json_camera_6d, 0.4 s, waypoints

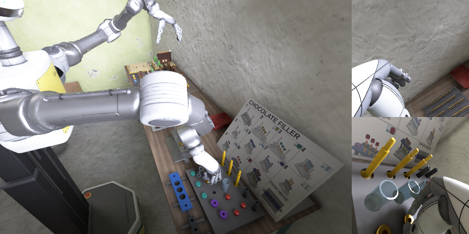R 136 270 738, -5 88 48, 84 30 -45, 6, tips 17 34 122, 18 66 124, 7 47 79, -11 43 70. L -38 -413 927, 4 80 60, -94 23 -25, 104, tips 9 10 133, 25 -112 135, 6 -113 135, -11 -113 131. Base. Camera 697, -4 -80 -60
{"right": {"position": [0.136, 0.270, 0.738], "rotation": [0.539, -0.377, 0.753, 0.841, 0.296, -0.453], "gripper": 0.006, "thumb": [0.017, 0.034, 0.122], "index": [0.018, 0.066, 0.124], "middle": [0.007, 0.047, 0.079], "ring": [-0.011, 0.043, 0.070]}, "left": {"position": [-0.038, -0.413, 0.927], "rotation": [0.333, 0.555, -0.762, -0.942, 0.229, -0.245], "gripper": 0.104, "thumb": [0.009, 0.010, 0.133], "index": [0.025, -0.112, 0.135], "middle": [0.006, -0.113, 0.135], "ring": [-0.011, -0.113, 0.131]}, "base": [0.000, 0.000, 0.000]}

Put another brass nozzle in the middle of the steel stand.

{"right": {"position": [0.135, 0.264, 0.733], "rotation": [0.541, -0.381, 0.750, 0.840, 0.296, -0.455], "gripper": 0.000, "thumb": [0.017, 0.038, 0.121], "index": [0.019, 0.062, 0.122], "middle": [0.007, 0.047, 0.076], "ring": [-0.011, 0.044, 0.067]}, "left": {"position": [-0.037, -0.413, 0.928], "rotation": [0.333, 0.556, -0.762, -0.942, 0.229, -0.245], "gripper": 0.104, "thumb": [0.009, 0.010, 0.133], "index": [0.025, -0.112, 0.135], "middle": [0.006, -0.113, 0.135], "ring": [-0.011, -0.113, 0.131]}, "base": [0.000, 0.000, -0.001]}
